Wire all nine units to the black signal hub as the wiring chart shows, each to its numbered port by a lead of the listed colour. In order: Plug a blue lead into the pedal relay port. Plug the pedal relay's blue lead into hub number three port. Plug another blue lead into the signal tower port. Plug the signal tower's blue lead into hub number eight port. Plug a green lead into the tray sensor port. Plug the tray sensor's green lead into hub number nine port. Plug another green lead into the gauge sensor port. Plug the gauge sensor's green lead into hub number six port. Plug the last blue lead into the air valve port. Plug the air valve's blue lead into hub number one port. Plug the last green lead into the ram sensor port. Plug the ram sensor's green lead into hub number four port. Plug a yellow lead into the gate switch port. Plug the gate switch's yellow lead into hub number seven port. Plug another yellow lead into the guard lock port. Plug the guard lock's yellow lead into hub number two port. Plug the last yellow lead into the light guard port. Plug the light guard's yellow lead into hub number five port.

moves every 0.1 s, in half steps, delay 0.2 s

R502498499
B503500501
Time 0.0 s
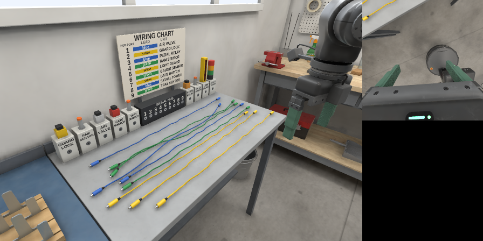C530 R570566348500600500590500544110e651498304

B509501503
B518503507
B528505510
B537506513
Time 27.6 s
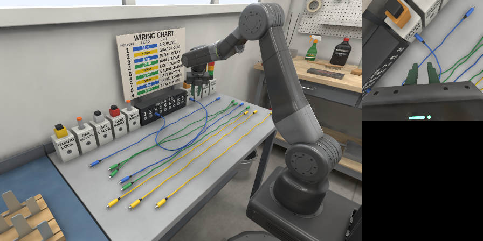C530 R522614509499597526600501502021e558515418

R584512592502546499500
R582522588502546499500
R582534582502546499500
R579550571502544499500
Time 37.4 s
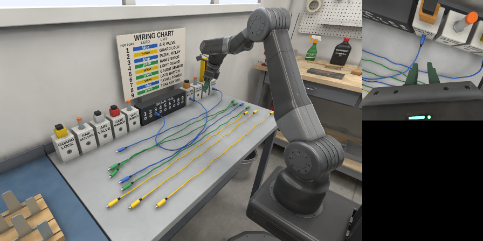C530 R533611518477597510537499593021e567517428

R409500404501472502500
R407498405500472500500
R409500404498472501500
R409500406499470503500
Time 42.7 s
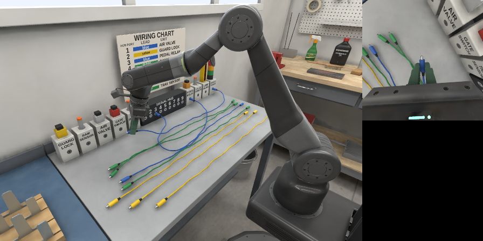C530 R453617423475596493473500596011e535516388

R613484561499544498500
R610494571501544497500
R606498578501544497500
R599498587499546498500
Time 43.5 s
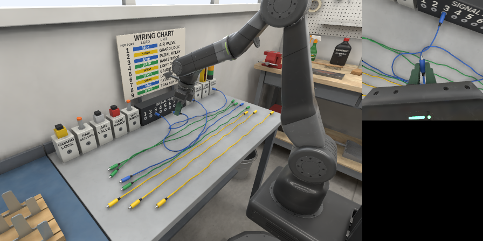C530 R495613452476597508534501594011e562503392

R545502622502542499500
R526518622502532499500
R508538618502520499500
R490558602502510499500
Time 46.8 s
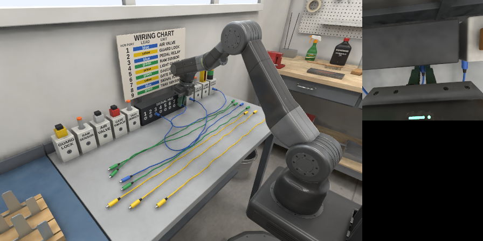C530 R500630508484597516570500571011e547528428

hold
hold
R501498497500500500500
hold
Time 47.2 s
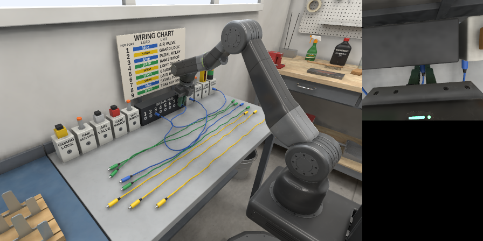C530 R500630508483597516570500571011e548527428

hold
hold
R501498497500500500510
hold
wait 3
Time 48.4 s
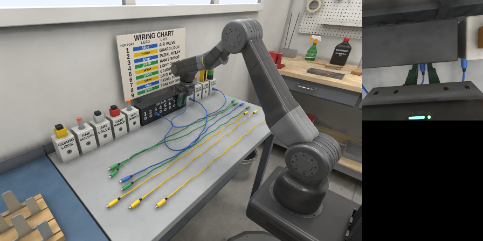C530 R500629508483597516570500571021e548527427

R495422415500470500500
R472450393500458500500
R453480381500450500500
R442496378500448500500
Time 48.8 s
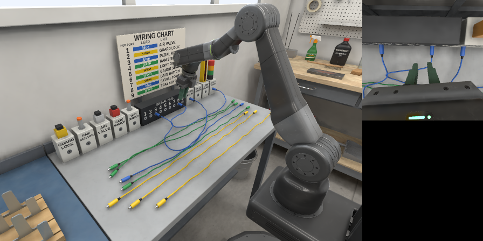C530 R500613495480597515558500581021e554516416

R439502381500448500500
R435506383498448501500
R433508383498446501500
R431510384498448501500
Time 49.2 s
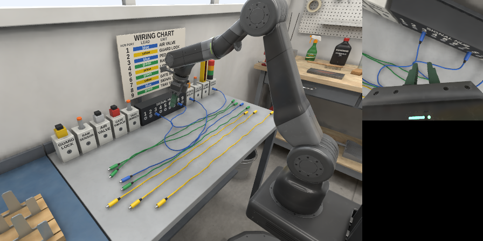C530 R488612469476597507524499597021e554510404

R431510384499448503500
R432510386499448503500
R433510388501448502500
R432510386500448500500
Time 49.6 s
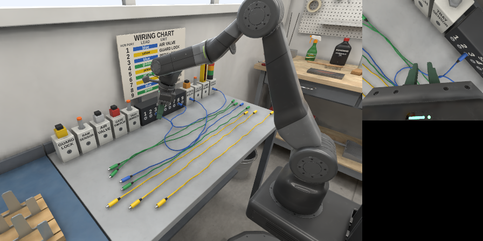C530 R475614447475597498490500599021e549509396

R434512385498448501500
R435512387498448501500
R435514389498450501500
R435522389499450503500
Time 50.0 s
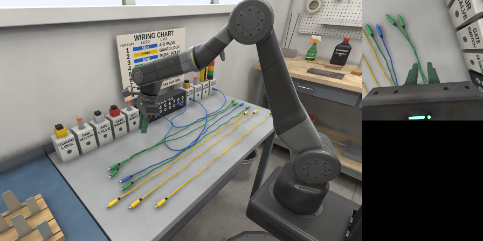C530 R458617420478597487449500586021e541512388

R441534393499450503500
R447546400500450500500
R458550413500454500500
R470544436498462501500
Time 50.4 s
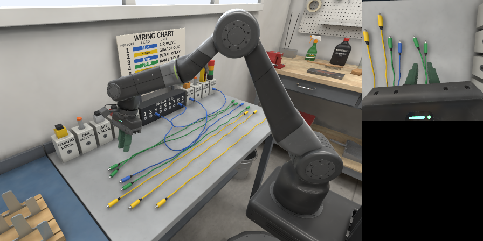C530 R445623397484597480421500561021e530518381

R483528461498474501500
R494512483
hold
hold
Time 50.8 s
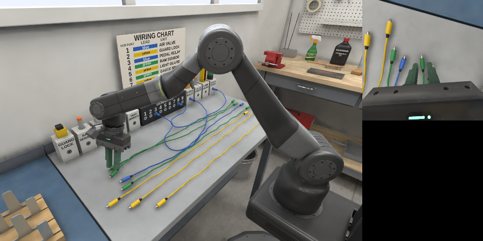C530 R439632385490597476409501541021e521526375

hold
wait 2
R505496503
hold
hold
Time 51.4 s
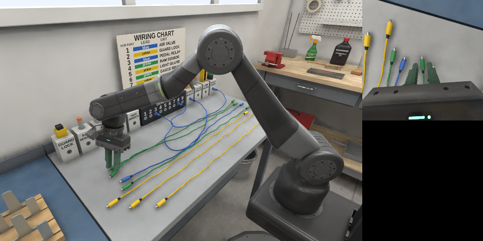C530 R439632385490597476408500540021e521526375

hold
R504512501
R506526500501502502500
R504530501
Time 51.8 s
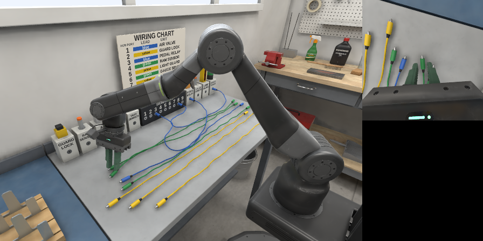C530 R439632385490597476408500540021e521526375

R504524499
R502516499
R502506499
R503500501
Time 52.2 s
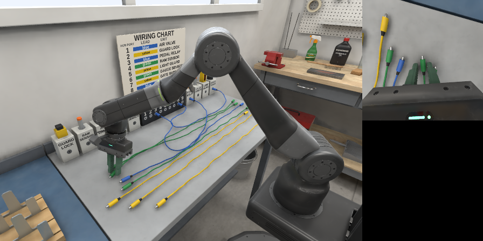C530 R439638385489597477409500541021e519528376

R503498501500500500479
hold
hold
hold
hold
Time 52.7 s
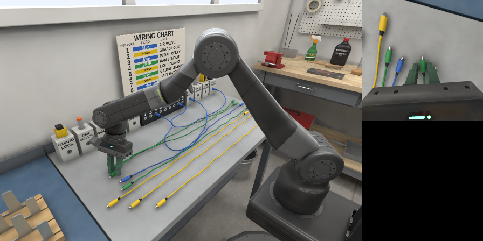C530 R439639385489597476409500541021e519528376

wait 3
R502474499500508500500
R504450499500516500500
R504436501500530500500
R507436502500540500500
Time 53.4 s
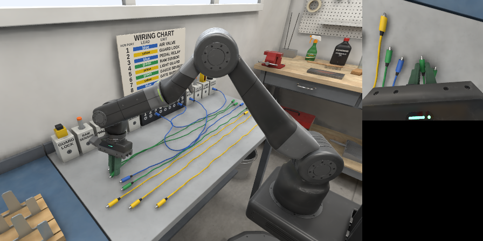C530 R439638385489597477409500542011e519527376

R513436506500546500500
R521438512500548500500
R530444521500550500500
R536452532500550500500
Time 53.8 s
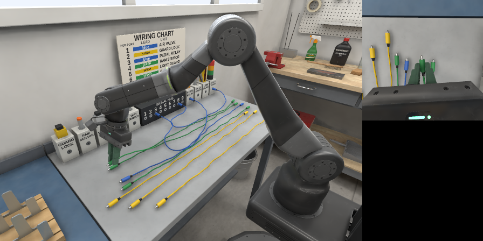C530 R440624386483597481424500566011e528520374

R542466543502550499500
R546478554501550497500
R546490569499550498500
R545498582500548500500
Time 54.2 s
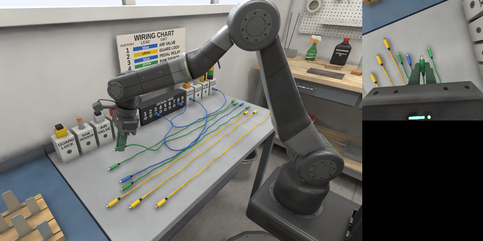C530 R447614392477597488453500589011e538512374

R538506595500548500500
R532510601501550502500
R521516607503550501500
R513520607503550501500
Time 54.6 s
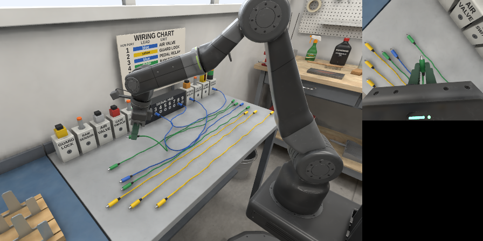C530 R456613409475597497488501599011e544509379

R501524603500550500500
R493526593500550500500
R487528580502550499500
R485528568503548501500
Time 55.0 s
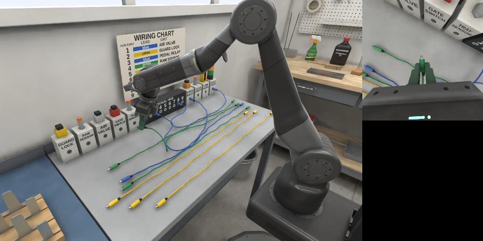C530 R458618432475597506525500597011e540512387

R482530553501546502500
R484530539501542502500
R487530530502530499500
R489526523500518500500
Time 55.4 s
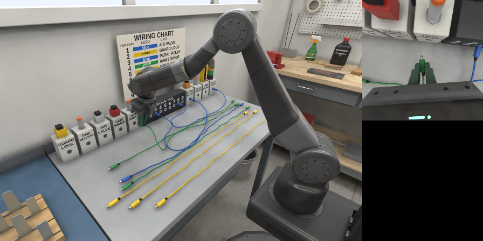C530 R455624447479597515558500582011e533519394

R494516513
hold
hold
hold
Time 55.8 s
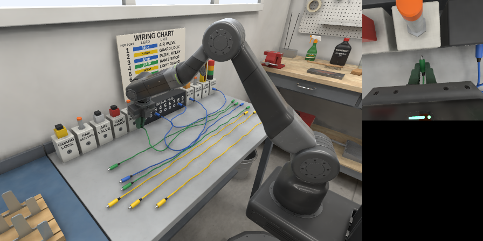C530 R452630452482597518570500572011e528524397

hold
hold
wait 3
R496498506
R491498510
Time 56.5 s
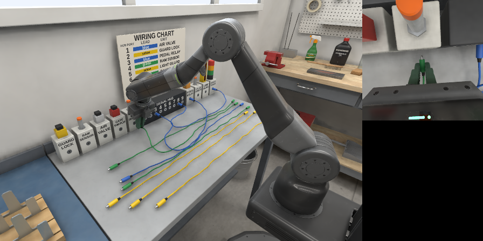C530 R452630451481597518570500572011e528524397

R489500512
R489498512
R489496512
R489498512
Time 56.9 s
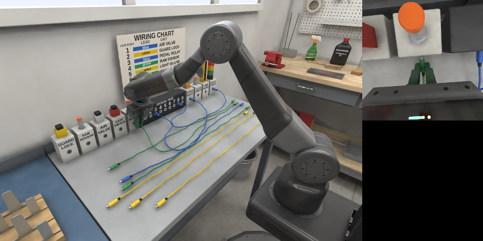C530 R450630453482597518570500572011e526526398

R488498515
R486498515
R487498513503500503500
hold
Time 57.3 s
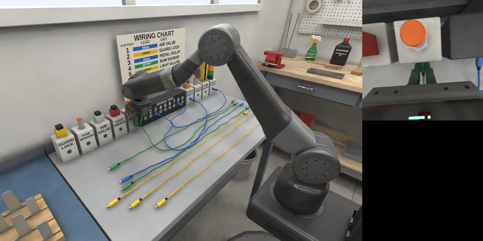C530 R449630455483597517570500572011e525528399

R497498503
R501498502
R500498500
hold
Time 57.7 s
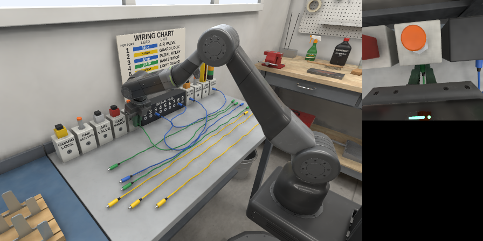C530 R448630455482597518570500572011e524529399

R501498502
hold
R502498499500500500500
hold
hold
hold
R502498499500500500510
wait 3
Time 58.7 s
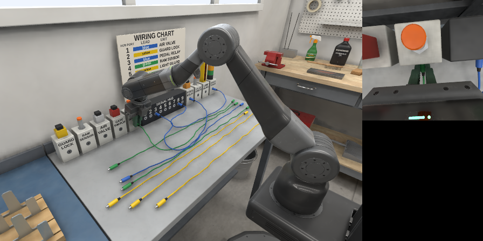C530 R448630455482597518570500572011e525528399

R504496499
R509476495501500502500
R519448487
R540426487500506500500
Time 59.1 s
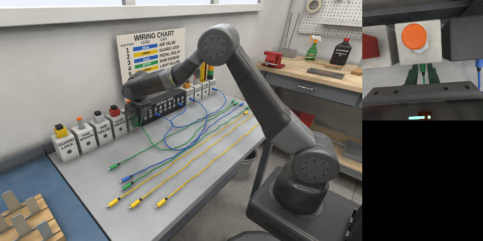C530 R448630455482597518570500572021e525528399

R561418494500512500500
R587436513500522500500
R604460534500530500500
R612484551500534500500
